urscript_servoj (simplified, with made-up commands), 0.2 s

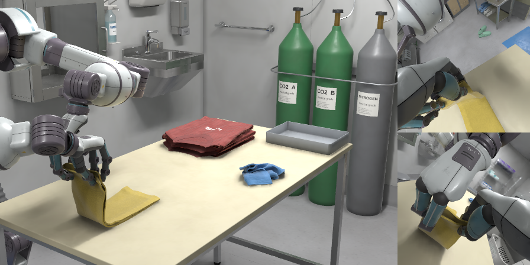R joints 82 38 -55 83 112 -69 -62, 760 -72 174, -1 34 -94, -3 94 34, 3, tips 21 36 153, 30 58 153, 6 60 154. L joints 97 22 -74 96 81 -83 -19, 663 -78 174, 0 31 -95, -2 95 31, 4, tips 22 -57 152, 30 -80 154, 6 -84 153. Torso joints 471. Base. Camera 1885 -1125 764, -56 77 -29, 81 59 0
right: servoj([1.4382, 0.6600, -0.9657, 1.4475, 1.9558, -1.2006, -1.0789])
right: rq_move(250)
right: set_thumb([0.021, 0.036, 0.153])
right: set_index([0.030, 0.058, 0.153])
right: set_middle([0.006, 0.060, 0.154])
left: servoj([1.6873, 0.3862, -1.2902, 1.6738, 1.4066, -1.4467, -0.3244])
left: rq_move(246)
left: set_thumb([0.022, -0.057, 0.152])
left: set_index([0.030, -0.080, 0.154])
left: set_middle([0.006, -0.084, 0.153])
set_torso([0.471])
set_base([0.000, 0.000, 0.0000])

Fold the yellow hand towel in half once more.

right: servoj([1.4857, 0.6265, -1.0107, 1.4719, 1.8772, -1.1982, -0.9861])
right: rq_move(255)
right: set_thumb([0.023, 0.054, 0.148])
right: set_index([0.029, 0.050, 0.150])
right: set_middle([0.007, 0.055, 0.152])
left: servoj([1.6587, 0.4648, -1.2476, 1.7272, 1.4384, -1.4037, -0.3508])
left: rq_move(255)
left: set_thumb([0.023, -0.068, 0.148])
left: set_index([0.030, -0.070, 0.151])
left: set_middle([0.006, -0.082, 0.153])
set_base([0.000, 0.000, 0.0001])
